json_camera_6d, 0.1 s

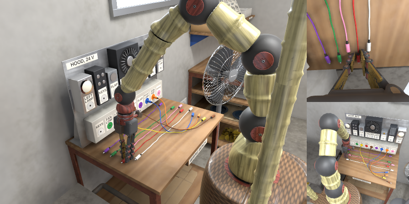R -115 228 988, -2 93 38, 81 24 -54, 19. Camera 679, -4 -88 -47
{"arm": {"position": [-0.115, 0.228, 0.988], "rotation": [0.588, -0.293, 0.754, 0.809, 0.239, -0.537], "gripper": 0.019}}

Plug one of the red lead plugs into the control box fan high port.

{"arm": {"position": [-0.114, 0.230, 0.989], "rotation": [0.587, -0.290, 0.756, 0.809, 0.239, -0.536], "gripper": 0.000}}
